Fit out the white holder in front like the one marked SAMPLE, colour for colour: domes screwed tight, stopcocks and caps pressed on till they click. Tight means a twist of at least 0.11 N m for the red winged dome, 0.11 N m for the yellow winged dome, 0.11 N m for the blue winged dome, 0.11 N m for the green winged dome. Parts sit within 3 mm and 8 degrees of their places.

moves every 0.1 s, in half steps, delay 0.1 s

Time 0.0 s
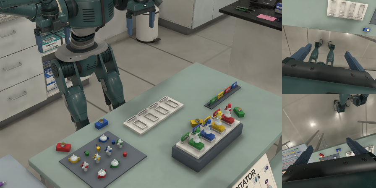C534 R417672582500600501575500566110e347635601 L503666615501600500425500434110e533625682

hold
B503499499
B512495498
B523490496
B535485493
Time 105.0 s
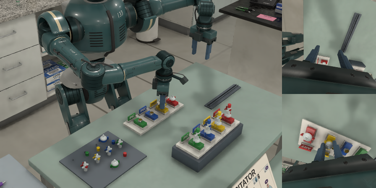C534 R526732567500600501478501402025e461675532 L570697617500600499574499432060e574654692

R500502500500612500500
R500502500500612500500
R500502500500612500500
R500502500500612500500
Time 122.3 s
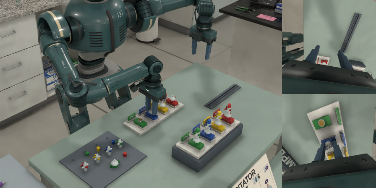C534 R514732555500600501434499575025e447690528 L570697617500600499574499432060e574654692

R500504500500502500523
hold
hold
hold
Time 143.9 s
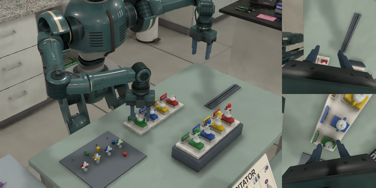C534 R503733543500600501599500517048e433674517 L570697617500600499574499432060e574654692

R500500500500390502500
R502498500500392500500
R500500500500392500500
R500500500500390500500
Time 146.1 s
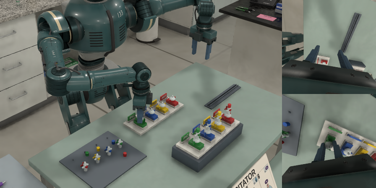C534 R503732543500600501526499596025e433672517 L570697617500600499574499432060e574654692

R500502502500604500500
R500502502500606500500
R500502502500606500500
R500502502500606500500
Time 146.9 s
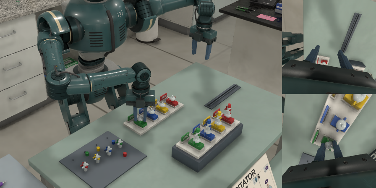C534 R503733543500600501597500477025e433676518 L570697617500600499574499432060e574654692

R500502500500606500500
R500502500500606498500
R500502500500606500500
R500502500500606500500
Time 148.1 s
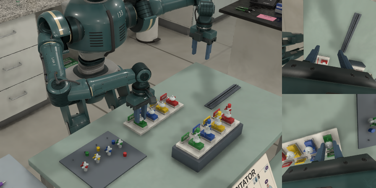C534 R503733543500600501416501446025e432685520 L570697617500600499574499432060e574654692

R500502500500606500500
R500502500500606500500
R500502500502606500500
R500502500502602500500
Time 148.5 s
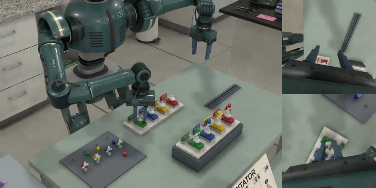C534 R503733543500600501402500520025e433688521 L570697617500600499574499432060e574654692

R500502500500590500500
R500502500500576500500
R500502500500556500500
R500502500500540500500
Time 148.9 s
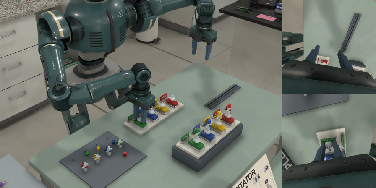C534 R503733543500600501431499573025e433691522 L570697617500600499574499432060e574654692

R500500500500522500500
hold
hold
R500500500500502500523
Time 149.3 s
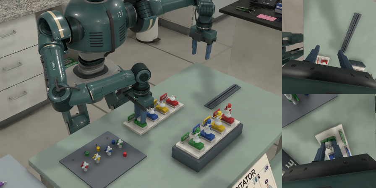C534 R503733543500600501441499581025e433691522 L570697617500600499574499432060e574654692

hold
hold
hold
hold
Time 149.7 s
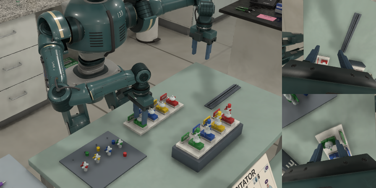C534 R503733543500600501442499581047e433691522 L570697617500600499574499432060e574654692

hold
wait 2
R498486498500498500500
R495470494500494500490
R482460476500482500500
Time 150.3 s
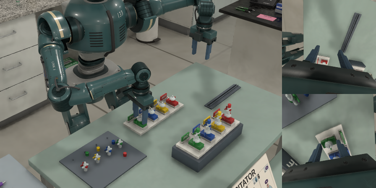C534 R503730543500600501440499580045e433690522 L570697617500600499574499432060e574654692

R465462453500464500500e459456474
R445476427500442500500e429446467
R431492406500426500500
R424500397500418502500
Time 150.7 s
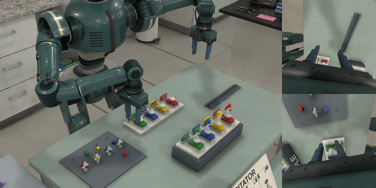C534 R492725529500600501414500552038e419681516 L570697617500600499574499432060e574654692

R422500395500414502500
R422500395500412500500
R422500393500414500500
R422500395500414500500
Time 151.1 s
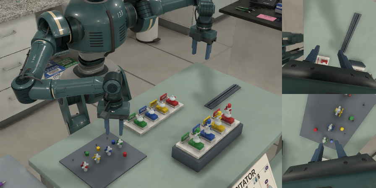C534 R475725506500600502400500492038e402677515 L570697617500600499574499432060e574654692

R424500397500414500500
R426502401498418500500
R433504412498426500500
R452510436500446500500
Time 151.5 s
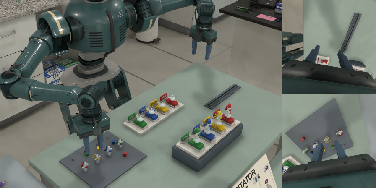C534 R459725486500600501421501438038e392674517 L570697617500600499574499432060e574654692

R472512460500466500500
R488512483500484500500
R495510494
hold
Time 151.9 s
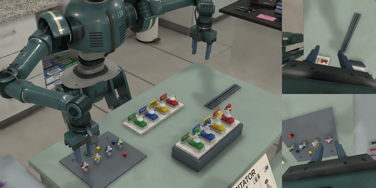C534 R455728480500600501432501427038e391674517 L570697617500600499574499432060e574654692

R500504500
hold
hold
hold
R502510500498498500500
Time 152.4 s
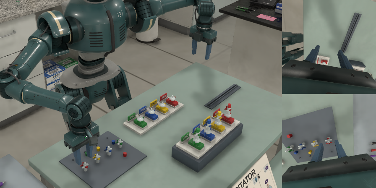C534 R455728480500600501432501427038e391674517 L570697617500600499574499432060e574654692

R504522502
R504534502
R502540500500500500490
R500532500
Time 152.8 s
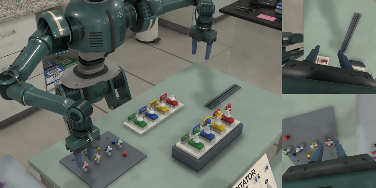C534 R456735480500600500432500426034e391677517 L570697617500600499574499432060e574654692

R500518500
hold
hold
R500500500500500500496
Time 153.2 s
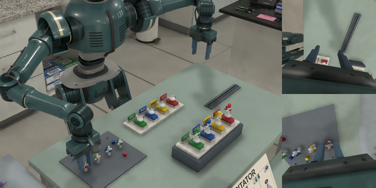C534 R456737480500600500432500426028e391678517 L570697617500600499574499432060e574654692

hold
hold
hold
R500484502500500500490
R505462506500500500490
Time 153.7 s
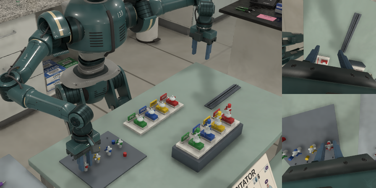C534 R455736480500600501432500426025e391677517 L570697617500600499574499432060e574654692

R518428522498500500490
R532406541
R552424565500500500500
R566458584
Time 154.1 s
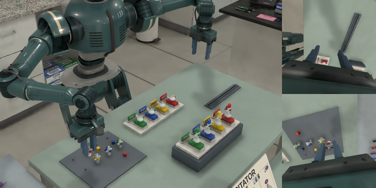C534 R462720489500600499432500426025e394673516 L570697617500600499574499432060e574654692

R575486595
R577496595e556504493
R578500597e564504494
R578500597e568502496
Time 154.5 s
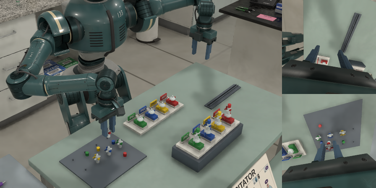C534 R477718506500600500432500426025e402673515 L570697617500600499574499432060e574654692

R578502597e580508500
R577500595500500498500
R577500595
R575500595
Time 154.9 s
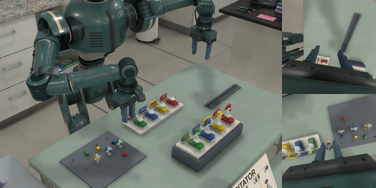C534 R493718526500600500432500426025e419675515 L570697617500600499574499432060e574654692

R578500597
R578500597e593484527
R577500595e596476535
R577500595e597484545
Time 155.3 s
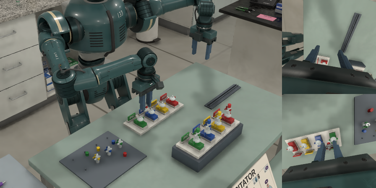C534 R510718547500600500432500426025e439674519 L570697617500600499574499432060e574654692

R578500597
R576500597
R573500595
R569500588
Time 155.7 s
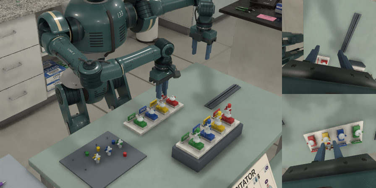C534 R529718569500600500432500426025e464671534 L570697617500600499574499432060e574654692

R555502569
R539504549
R521508526
R507512509
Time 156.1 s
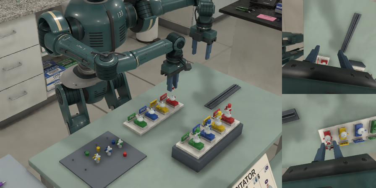C534 R538719580500600500432500427025e473671544 L570697617500600499574499432060e574654692

R502512500
R500510498
hold
R500502500
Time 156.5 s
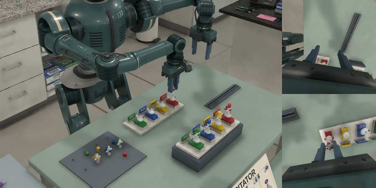C534 R538721580500600500432500427025e473672544 L570697617500600499574499432060e574654692

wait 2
R502506498502500502500
R502512496
R502518498
R502520498
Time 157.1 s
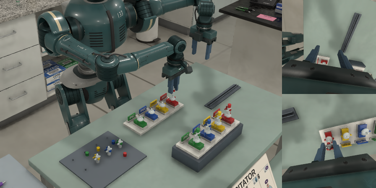C534 R538722580499600501432500426025e473672544 L570697617500600499574499432060e574654692

R500518500
R500516500
R500512500
R500510500
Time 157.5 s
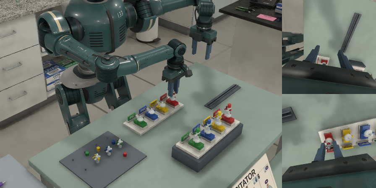C534 R538726580499600501432500427025e473674545 L570697617500600499574499432060e574654692

R500510500
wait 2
R500502500
R500494500
R500492500
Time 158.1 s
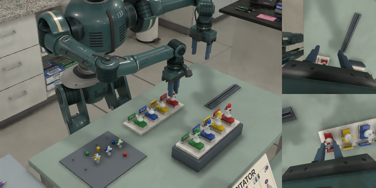C534 R538726580499600501432500427025e473674544 L570697617500600499574499432060e574654692

R500492500
hold
hold
hold
R500504500
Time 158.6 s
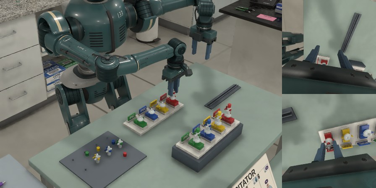C534 R538725580499600501432500427025e473673544 L570697617500600499574499432060e574654692

R500508500
R500508500
R500504500500500500514
R500502500500500500511
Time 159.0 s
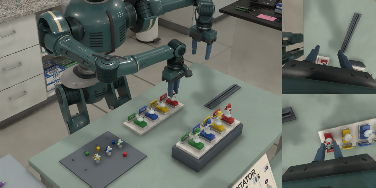C534 R538726580499600501432500427025e473674544 L570697617500600499574499432060e574654692

hold
hold
hold
hold
R500484500
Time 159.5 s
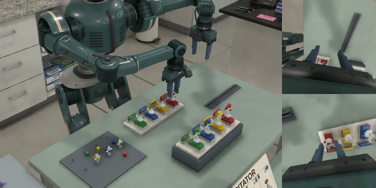C534 R538726580499600501432500427036e473674544 L570697617500600499574499432060e574654692

R498470496
R486460481500500500503
R470460461
R450472434
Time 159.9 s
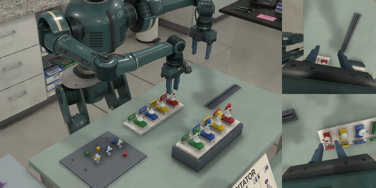C534 R535719576500600501432500427039e470671540 L570697617500600499574499432060e574654692

R432490414
R422500403500502500500
R420500401
R420500401
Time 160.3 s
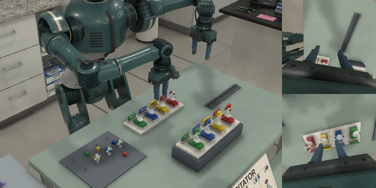C534 R519717557500600501431501427039e452671525 L570697617500600499574499432060e574654692

R422500401
R422502399
R420500399
R420500401
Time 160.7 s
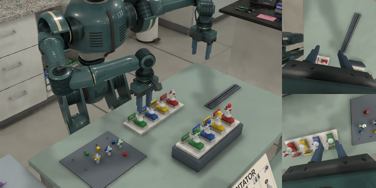C534 R504717538500600501432501427039e436671518 L570697617500600499574499432060e574654692

R420500401
R422500401
R422500401
R420500401
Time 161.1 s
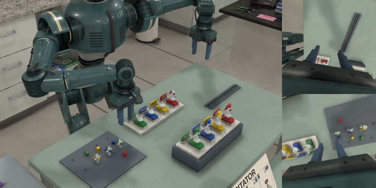C534 R485717515500600501432501427039e411670514 L570697617500600499574499432060e574654692

R420504401500500502500
R425516407
R434528418
R452536440
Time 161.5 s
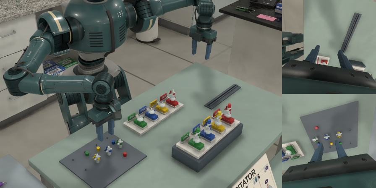C534 R469720496500600501432501427039e398670515 L570697617500600499574499432060e574654692

R470536463
R488532483
R497522494
R500512500
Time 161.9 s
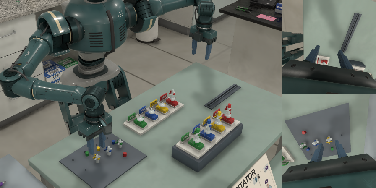C534 R465727490500600501432500427039e395672516 L570697617500600499574499432060e574654692

R500506500
hold
hold
hold
R500510500
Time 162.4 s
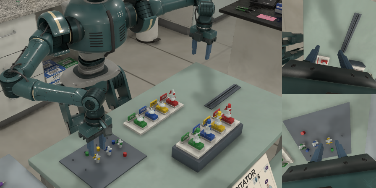C534 R465728490500600501432500427039e395673516 L570697617500600499574499432060e574654692

R500524500500500498500
R500538500
R500542500500500498489
R502532502
